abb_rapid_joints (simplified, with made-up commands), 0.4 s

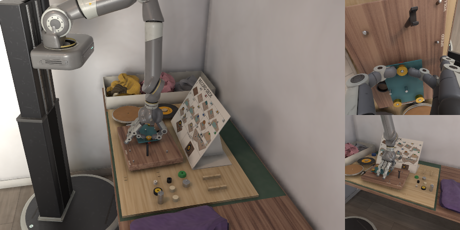R joints -9 65 -22 115 67 23 93, 453 -91 77, -8 -1 -100, -99 -12 8, 26, tips 0 -26 157, 30 102 174, 0 23 160, -30 95 176. Torso joints 968. Base. Camera 602 -1379 959, -3 87 -50, 100 5 3
MoveAbsJ [-9.2,65.3,-21.9,114.8,67.1,23.4,93.2], v10, fine, tool0;
g_MoveTo 25.6;
Set_thumb [0.0,-25.9,157.0];
Set_index [30.3,102.4,173.7];
Set_middle [0.0,23.0,159.5];
Set_ring [-30.3,94.8,176.2];
Set_torso [967.8];
Set_base [0.0,0.0,0.0];

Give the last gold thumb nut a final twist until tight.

MoveAbsJ [-10.0,64.1,-22.7,115.7,66.0,24.2,93.8], v20, fine, tool0;
g_MoveTo 29.4;
Set_thumb [0.0,-28.5,157.1];
Set_index [30.3,102.5,174.2];
Set_middle [0.0,23.6,159.5];
Set_ring [-30.3,95.0,175.8];
Set_base [0.1,0.0,0.0];
